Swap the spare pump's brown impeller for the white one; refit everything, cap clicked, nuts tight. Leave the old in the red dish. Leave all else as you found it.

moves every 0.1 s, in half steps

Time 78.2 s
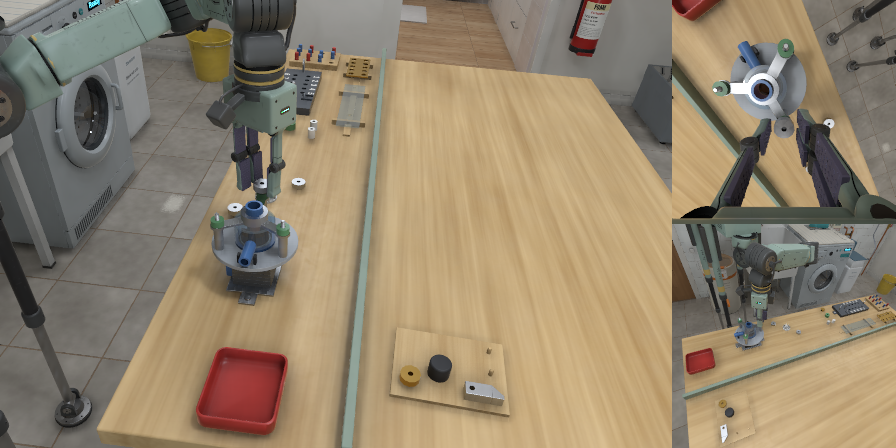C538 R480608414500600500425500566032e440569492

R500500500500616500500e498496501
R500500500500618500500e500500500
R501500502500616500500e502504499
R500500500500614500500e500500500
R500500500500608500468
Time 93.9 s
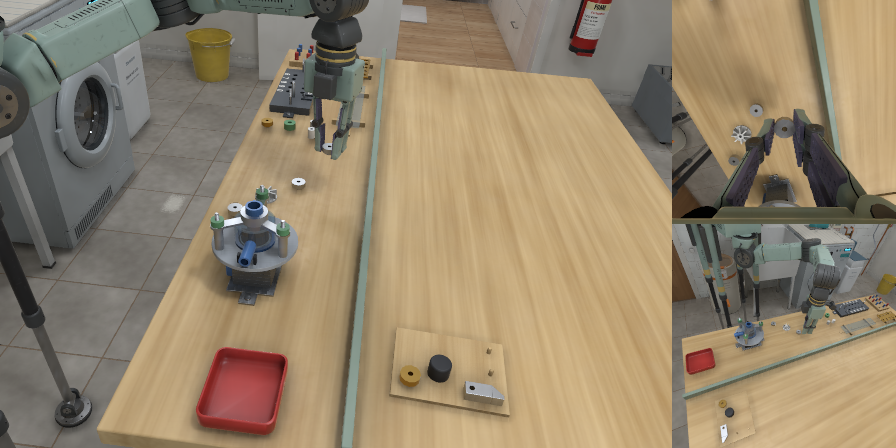C538 R505619459500600500592500460023e429571506

R518600530499518498500
R509586514500514500500
R504562505502508499500
R500538500502504499500
R499518498
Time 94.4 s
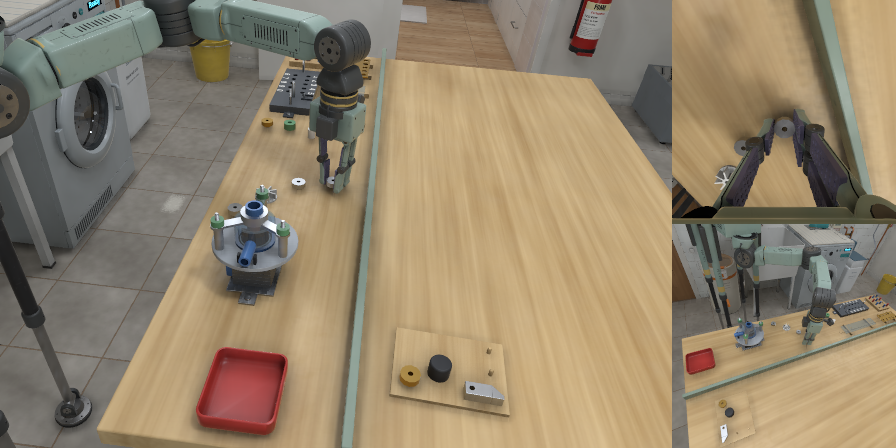C538 R507637462500600500588500452023e430581509

R500510500500500500512
hold
hold
hold
hold
hold
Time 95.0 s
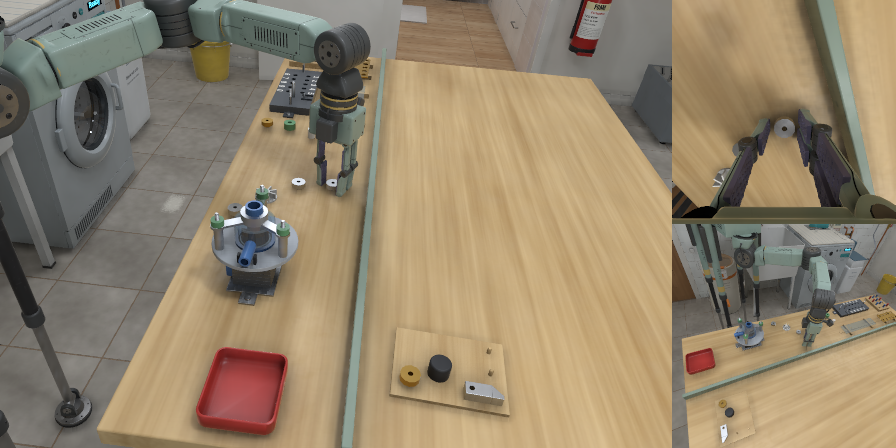C538 R507637462500600500588500452035e430582509

R500472500500502500500
R497440497500506500510
R490408482500512500500
R484394463500516500500
R473398437500518500500e507456477
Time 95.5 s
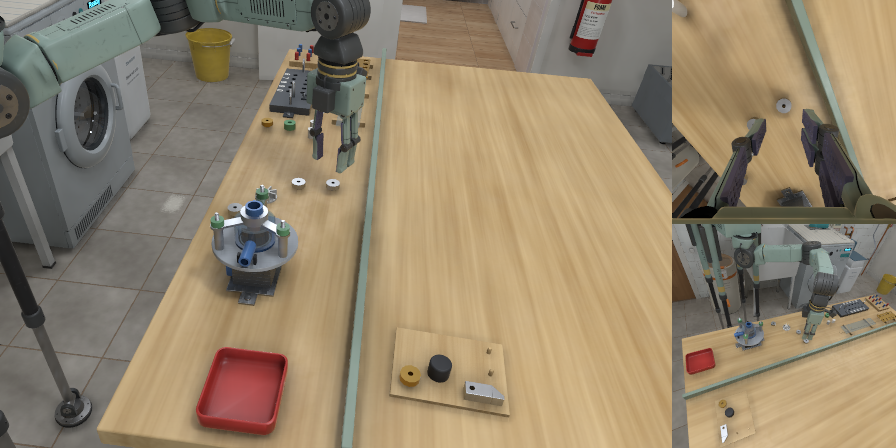C538 R505619459500600500584500445045e429573506

R462414416498520501500
R453432400500520500500
R448448391500520500500
R447466389501518502500
R445478383499520503500
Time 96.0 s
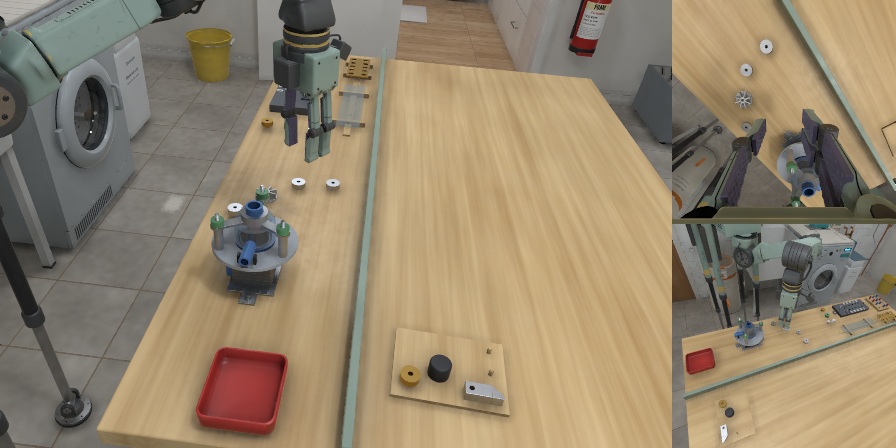C538 R492602432501600500572500431045e434563497

R446486381498520501500
R448490385498518501500
R453498402500516500500
R464510421500512500500e526504458
R478530452498508501500e520516477
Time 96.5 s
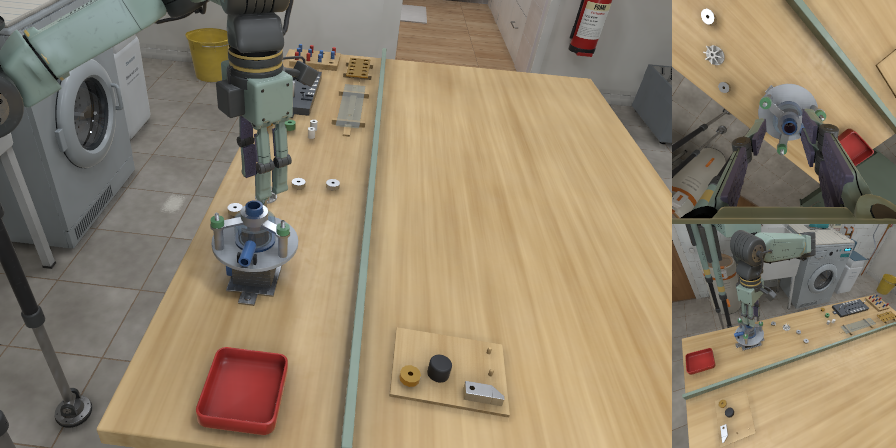C538 R479601404501600501560500420045e441560483

R492546482e512524498
R499546496
R500534500498500501460
R501518502500500500460
R501506502500500500460
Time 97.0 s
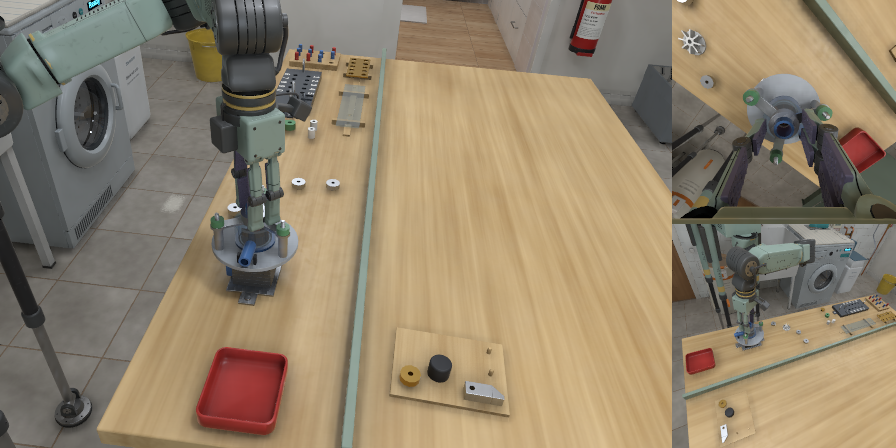C538 R478610401500600500559500419042e443565484

R500500500500500500460
R500500500500500500463
hold
hold
hold
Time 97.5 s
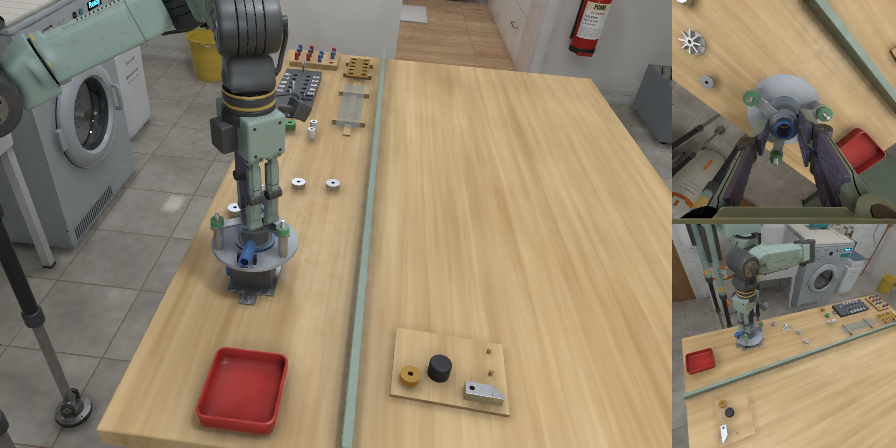C538 R478611401500600500559500419036e443565484

hold
hold
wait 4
R500482500
R500466500
R500454500
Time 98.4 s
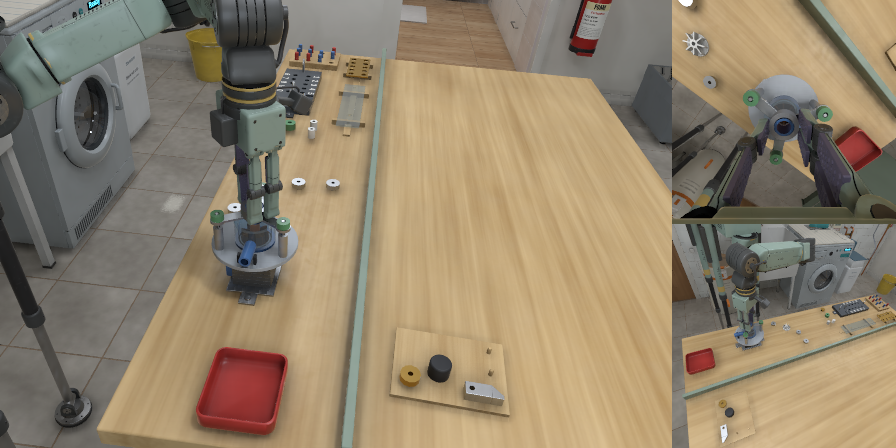C538 R478607401500600500559500419036e443563483

R501448502
R508448512
R514450523
R524464536
R529478545
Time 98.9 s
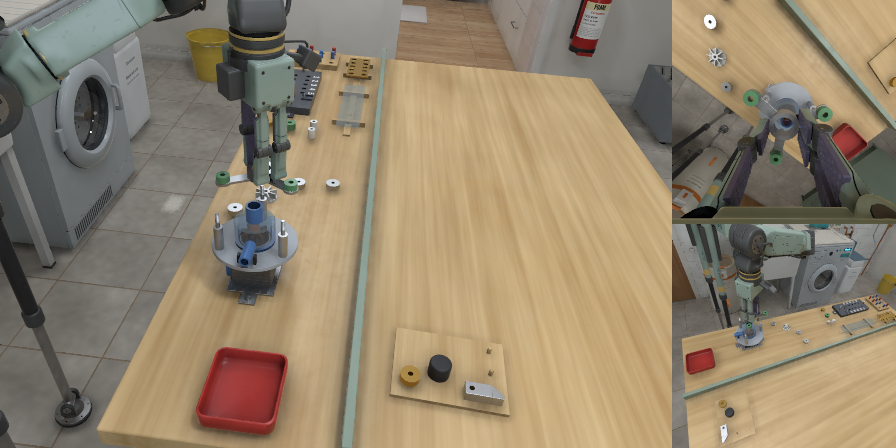C538 R481594406500600500559500419036e440558483

R533492548
R533498550
R534500552
R534502552
R533508550
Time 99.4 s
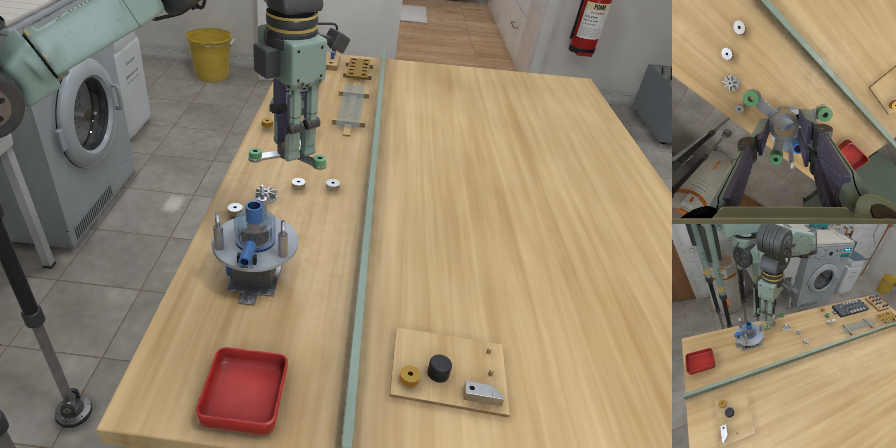C538 R490593420500600500559500419036e438560489

R530516547
R529526543
R525538538
R521548531
R516554524e502536518
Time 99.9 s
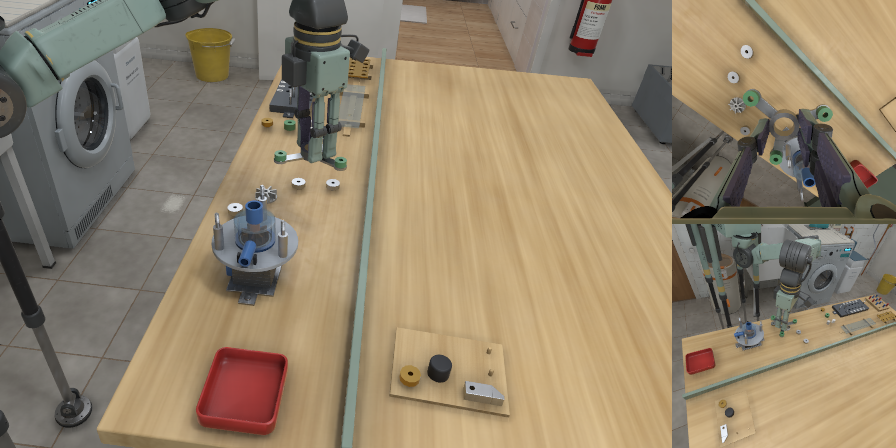C538 R498602431500600500559500419036e437565494

R513556519
R509558514
R506558511
R505560509
R504558507
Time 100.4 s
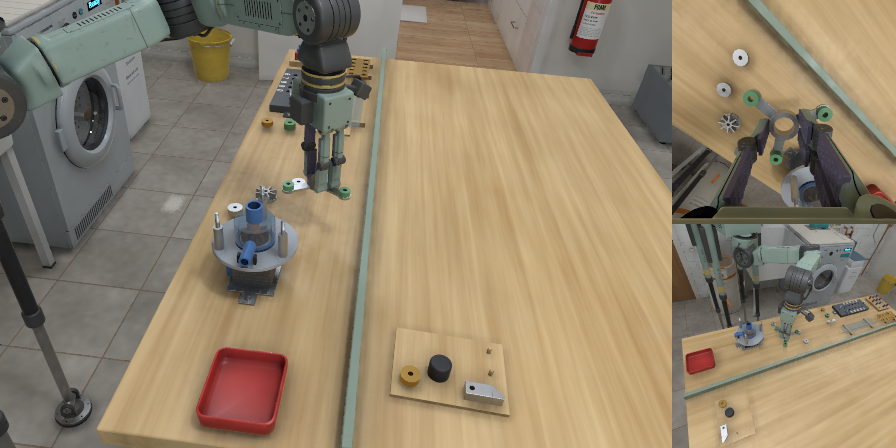C538 R500618435500600500559500419036e437574498

R504560505
R503558501
R501556502
R500544500
R500530500
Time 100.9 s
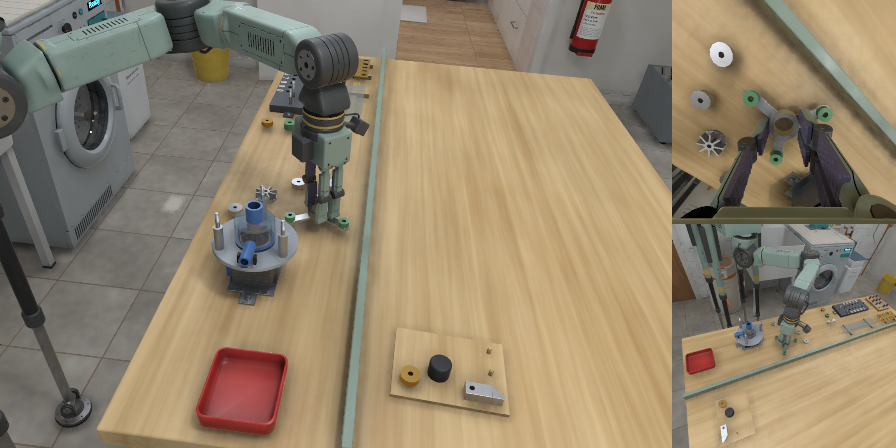C538 R501634436500600500559500419036e438581500

R500518500
R500510500500500500510
R500504500500500500509
hold
hold
